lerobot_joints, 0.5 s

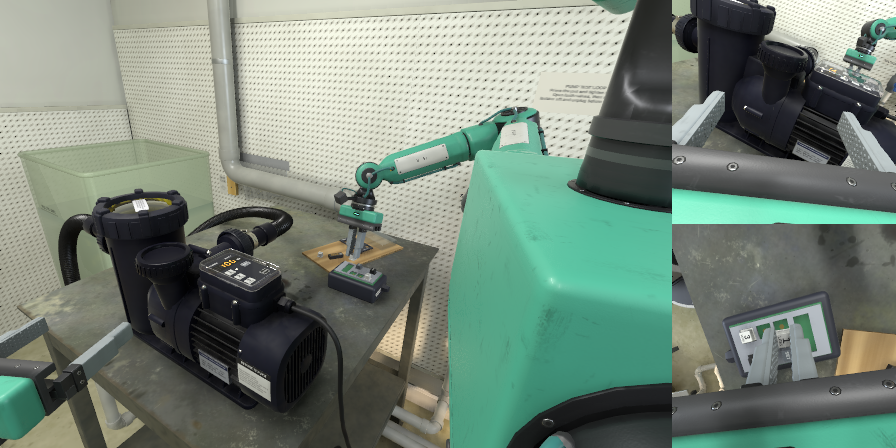R joints 42 107 -61 121 -71 61 -60, 365 -496 117, 7 28 -96, 94 -33 -3, 13. L joints 28 19 -13 107 -84 69 -41, 579 65 241, 14 -99 -7, -98 -15 10, 110. Torso joints 719. Base. Camera 197 288 534, 25 -89 -39, -96 -29 5
{"right_j1.pos": 42.4, "right_j2.pos": 106.6, "right_j3.pos": -60.8, "right_j4.pos": 121.0, "right_j5.pos": -71.5, "right_j6.pos": 61.3, "right_j7.pos": -60.0, "right_grip.pos": 12, "left_j1.pos": 27.6, "left_j2.pos": 19.0, "left_j3.pos": -12.7, "left_j4.pos": 107.2, "left_j5.pos": -83.8, "left_j6.pos": 69.4, "left_j7.pos": -41.1, "left_grip.pos": 100, "t1.pos": 719.4, "forward.pos": 0.0, "left.pos": 0.0, "turn_left.pos": 0.0}

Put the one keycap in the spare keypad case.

{"right_j1.pos": 41.6, "right_j2.pos": 106.0, "right_j3.pos": -63.6, "right_j4.pos": 121.0, "right_j5.pos": -71.8, "right_j6.pos": 58.0, "right_j7.pos": -66.6, "right_grip.pos": 8, "left_j1.pos": 27.5, "left_j2.pos": 19.0, "left_j3.pos": -12.7, "left_j4.pos": 107.2, "left_j5.pos": -83.8, "left_j6.pos": 69.4, "left_j7.pos": -41.1, "left_grip.pos": 100, "t1.pos": 719.4, "forward.pos": -0.1, "left.pos": -0.1, "turn_left.pos": 0.0}
